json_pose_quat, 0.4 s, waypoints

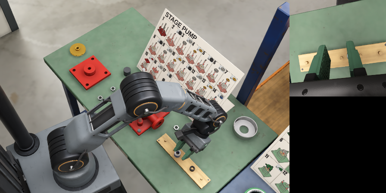R 418 -124 104, -61 -11 -78, -19 98 1, 31. Base. Camera 45 -479 1254, 27 46 -85, 88 -48 2
{"arm": {"position": [0.418, -0.124, 0.104], "rotation": [0.328, 0.093, -0.940, 0.028], "gripper": 0.031}, "base": [0.000, 0.000, 0.000]}

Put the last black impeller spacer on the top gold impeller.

{"arm": {"position": [0.440, -0.171, 0.056], "rotation": [0.381, 0.089, -0.919, 0.036]}}
